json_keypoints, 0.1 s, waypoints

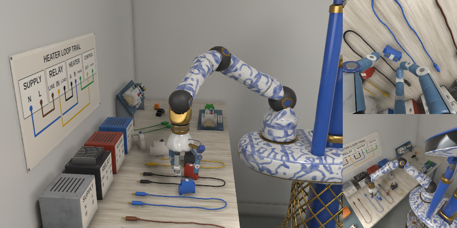R 453 376 88, 1 -1 -100, 93 37 0, 33, tips 0 -57 147, 7 4 147, -7 4 147. Base. Camera 364 1400 647, 11 -94 -32, -99 -11 -1
{"arm": {"points": [452.5, 377.6, 208.0, 428.6, 366.3, 88.0, 477.9, 385.8, 88.0], "thumb": [0.0, -56.7, 147.0], "index": [7.4, 4.1, 146.9], "middle": [-7.5, 4.0, 146.7]}, "base": [0.0, 0.0, 0.000]}

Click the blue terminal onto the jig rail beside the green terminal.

{"arm": {"points": [451.9, 377.4, 173.2, 427.8, 366.0, 53.2, 477.3, 385.5, 53.2], "index": [6.9, 4.4, 146.7], "middle": [-6.7, 4.3, 146.8]}, "base": [0.2, 0.0, 0.001]}
